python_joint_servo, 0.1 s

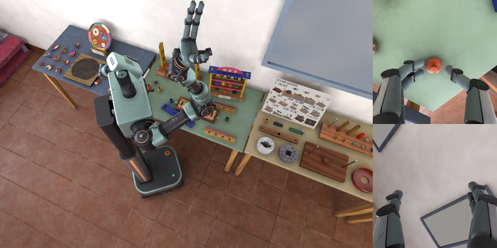R joints 103 -10 102 -35 -41 -76, 320 -258 2088, 22 -31 93, 15 95 28, 126, tips 0 -75 146, 12 74 147, -12 74 147. L joints -46 34 89 34 -44 86, 102 436 785, 0 0 -100, -6 -100 0, 41, tips 0 29 145, 12 -29 146, -12 -29 146. Torso joints 922. Base. Camera 154 -727 2553, 10 43 -90, 96 -29 -3
right.servo_j([1.800, -0.174, 1.773, -0.616, -0.707, -1.326])
right.gripper.move(0.126)
right.move_thumb(0.000, -0.075, 0.146)
right.move_index(0.012, 0.074, 0.147)
right.move_middle(-0.012, 0.074, 0.147)
left.servo_j([-0.797, 0.594, 1.561, 0.601, -0.769, 1.498])
left.gripper.move(0.041)
left.move_thumb(0.000, 0.029, 0.145)
left.move_index(0.012, -0.029, 0.146)
left.move_middle(-0.012, -0.029, 0.146)
torso.move(0.922)
base.move(0.000, 0.000, 0.000)

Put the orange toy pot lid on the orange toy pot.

left.servo_j([-0.768, 0.567, 1.515, 0.598, -0.760, 1.464])
left.gripper.move(0.043)
left.move_thumb(0.000, 0.031, 0.146)
left.move_index(0.012, -0.030, 0.146)
left.move_middle(-0.012, -0.029, 0.147)
